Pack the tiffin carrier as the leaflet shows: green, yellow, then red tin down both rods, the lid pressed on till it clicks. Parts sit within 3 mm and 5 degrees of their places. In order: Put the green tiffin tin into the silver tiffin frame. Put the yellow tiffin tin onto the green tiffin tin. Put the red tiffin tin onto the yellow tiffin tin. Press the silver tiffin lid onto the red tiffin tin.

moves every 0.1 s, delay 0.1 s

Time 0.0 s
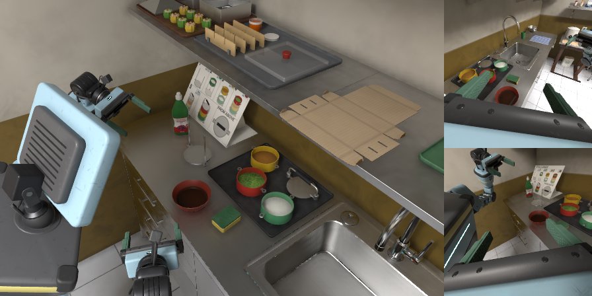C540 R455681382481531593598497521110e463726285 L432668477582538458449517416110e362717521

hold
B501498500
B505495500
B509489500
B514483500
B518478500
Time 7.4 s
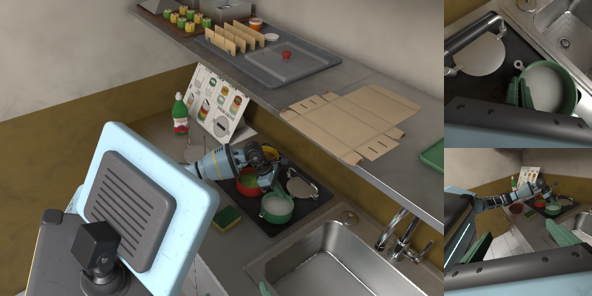C540 R506681342481531593598497521110e515726245 L558751471554582479464500407003e455725467

L497466502499498500500
L493465505499496500500
L489468508499494500500
L484472513500492500500
L480474516500490500500
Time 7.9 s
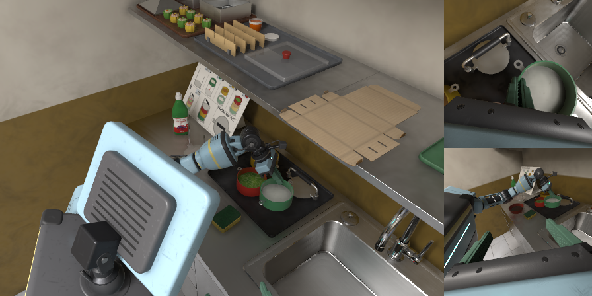C540 R506681342481531593598497521110e515726245 L554734474555582483471500404003e454719470

L474475521499488500500
L469475524499486500500
L465478527499484500500
L463479529499483500500e469493512
L461480530499483500500
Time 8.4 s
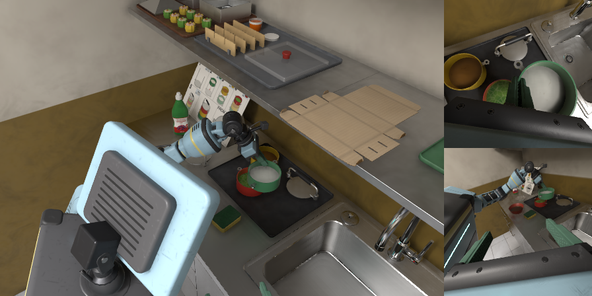C540 R506681342481531593598497521110e515726245 L538721487558582498497500400003e442714477

L461483530499483500500
L460483532500482500500
L460485531499482500500
L460486531499482500500
L459487532499482500500
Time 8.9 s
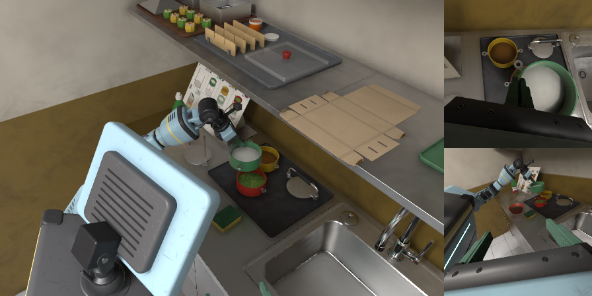C540 R506681342481531593598497521110e515727245 L517713504555581517530500405003e423707482

L459488531500482500500
L458489530500482500500
L458490531499482500500
L458491531499482500500
L458492531499482500500
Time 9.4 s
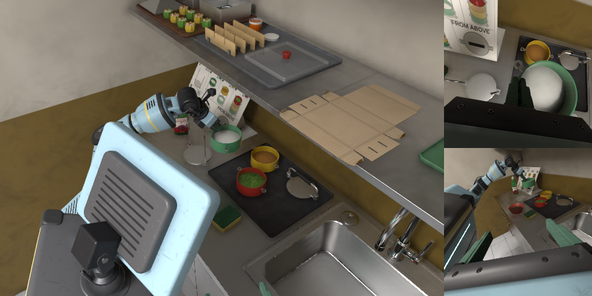C540 R506681342481531593598497521110e515727245 L495707521546582535560500420003e402691482

L458493530499483500500
L460495529500483500500
L462497527500484500500
L466499524500486499500
L471501521500488499500
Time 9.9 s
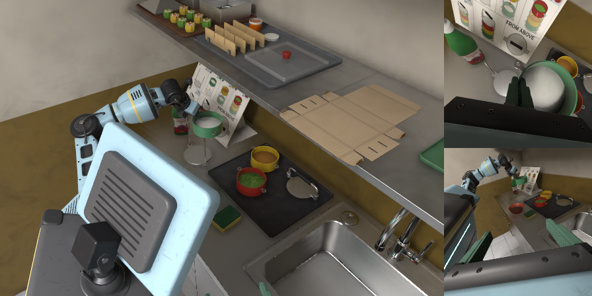C540 R506681342481531593598497521110e515727245 L473704537533582547582500443003e389677476

L476503517500490500500
L481505512499492500500
L488507508500494500500
L493507505500496499500
L497505502
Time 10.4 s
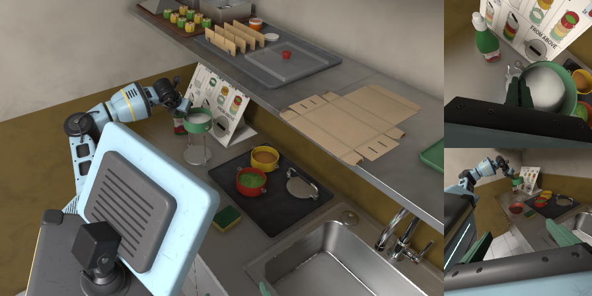C540 R506681342481531593598497521110e515727245 L463707544525581552590500456003e385674474

hold
hold
hold
L497500504
L495501509
L494504511500499500500
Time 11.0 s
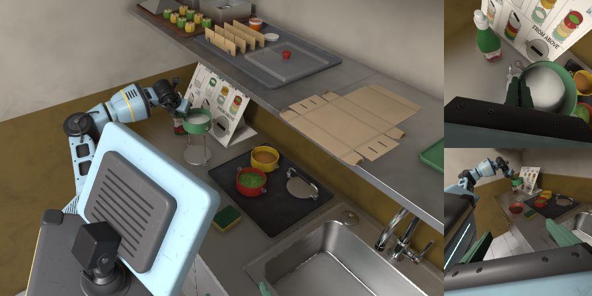C540 R506681342481531593598497521110e515726245 L462708545525581552590500457003e384674473

L495509509
L497515505
L499519502
L500516500499500500500
L500511500
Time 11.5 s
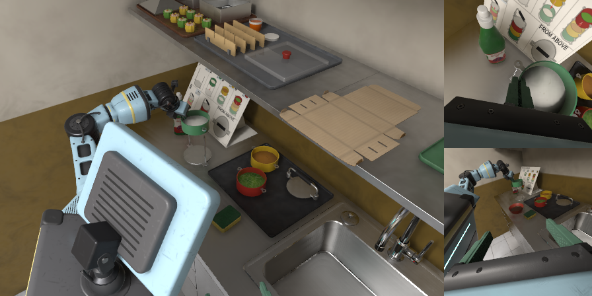C540 R506681342481531593598497521110e515727245 L460715550524582553591500458003e385675474

L500508500
L500506499
L500505499
L500504500
L500505500
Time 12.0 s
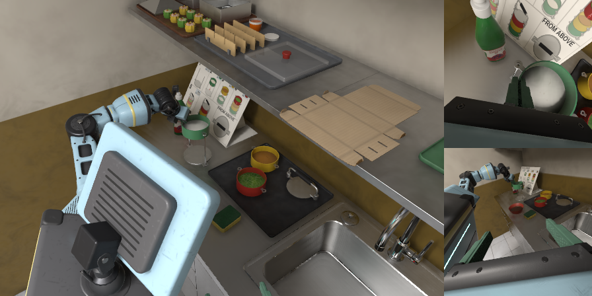C540 R506681342481531593598497521110e515727245 L460720549524582552591500458003e385675474

L500505500
L500503500
hold
hold
hold
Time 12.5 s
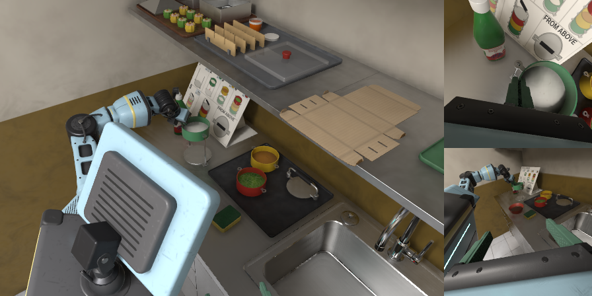C540 R506681342481531593598497521110e515727245 L460722550524582552590500457003e385676474

L500504500
L500510500
L500516500e499505501
L500521500
L500526500
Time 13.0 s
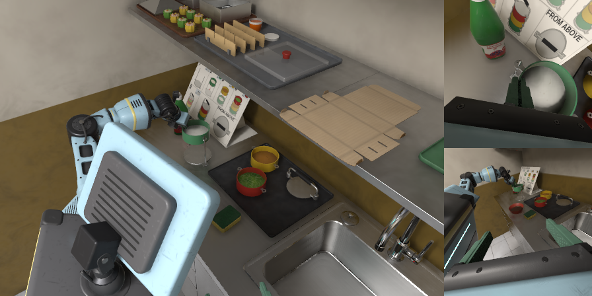C540 R506681342481531593598497521110e515726245 L460728549524582552590500457003e385677474

L500529500
L500529500
L500529500
L500526500
L500522500
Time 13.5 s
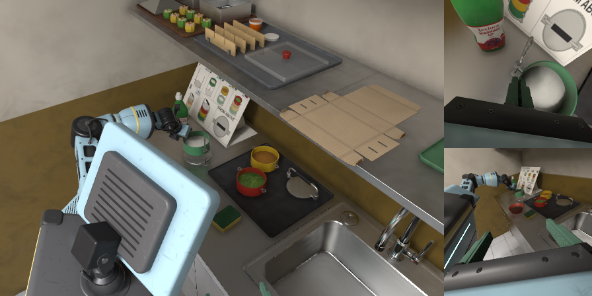C540 R506681342481531593598497521110e515727245 L460743549524582552590500457003e386679476

L500515500
L500510500
L500508500
L500506500
L500503500
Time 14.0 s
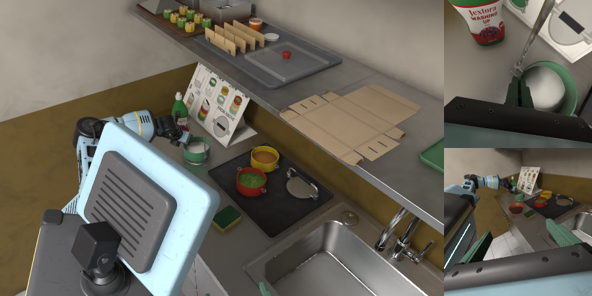C540 R506681342481531593598497521110e515726245 L460751549524582552590500457003e388681477

hold
L500501500500499500500
hold
hold
L500501500500500501521
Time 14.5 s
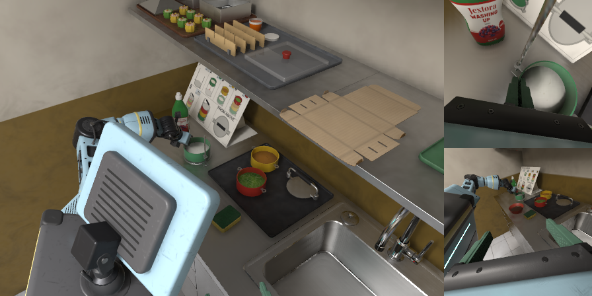C540 R506681342481531593598497521110e515726245 L460751549525582552590500457003e388681477

hold
hold
hold
L500499500
L500493500
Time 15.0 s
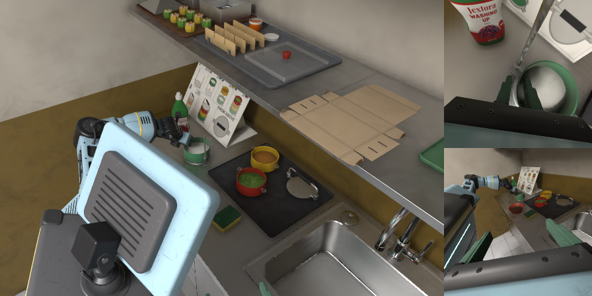C540 R506681342481531593598497521110e515727245 L460751549524582552590501457024e388681477

L501485500
L503476499
L507471497
L511470496e500503501
L515471496500499500500e503505502
